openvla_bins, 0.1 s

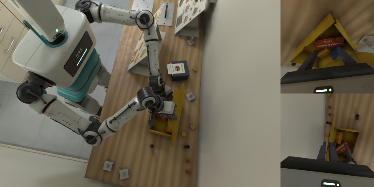R 167 120 784, 55 42 72, -79 -2 62, 12. L 175 108 983, 37 66 65, 76 -62 19, 88. Base. Camera 1815, -4 -34 -94

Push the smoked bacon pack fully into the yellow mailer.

128 128 128 128 128 128 24 130 132 133 128 128 128 176 128 128 128
